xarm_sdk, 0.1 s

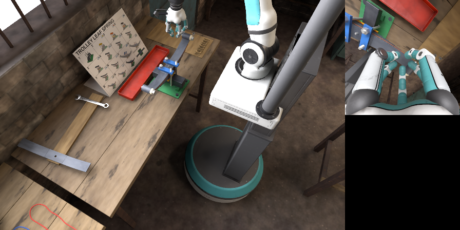R 505 -140 1092, 0 0 -100, -39 -92 0, 28, tips 0 -22 146, 21 -7 147, 13 18 146, -13 18 146, -21 -7 146. Base. Camera 30 793 1923, 25 -47 -85, -88 -47 0
arm.set_servo_cartesian([504.6, -140.3, 1092.1, 179.9, -0.1, -23.1])
arm.set_gripper_position(150)
arm.move_thumb(0.0, -21.8, 146.4)
arm.move_index(20.6, -6.8, 146.5)
arm.move_middle(12.9, 17.9, 146.5)
arm.move_ring(-13.0, 17.6, 146.4)
arm.move_little(-20.5, -6.7, 146.5)
base.move(0.0, 0.0, 0.0)

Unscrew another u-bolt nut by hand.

arm.set_servo_cartesian([502.1, -94.8, 1091.3, 179.9, 0.0, -43.6])
arm.set_gripper_position(148)
arm.move_thumb(0.0, -21.5, 146.6)
arm.move_index(20.8, -7.1, 147.2)
arm.move_middle(13.2, 17.9, 147.1)
arm.move_ring(-12.5, 17.2, 147.0)
arm.move_little(-20.7, -6.4, 147.2)
base.move(0.1, 0.1, 0.0)
